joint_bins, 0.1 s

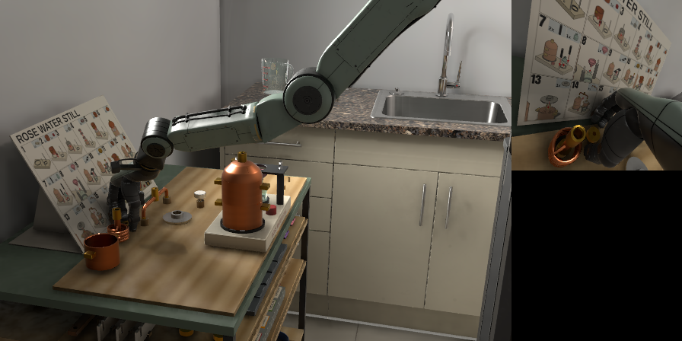R joints -3 33 45 -28 -50 57, 773 -24 893, 5 6 -100, 77 -64 0, 44, tips 19 24 149, 31 88 150, 9 88 150, -13 48 79. Torso joints 838. Base. Camera 137 1228 1504, 23 -91 -33, -97 -25 1

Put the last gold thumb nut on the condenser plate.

128 129 125 127 130 129 97 128 128 128 128 128 128 128 128 128 128 128 128 128 128 128 128
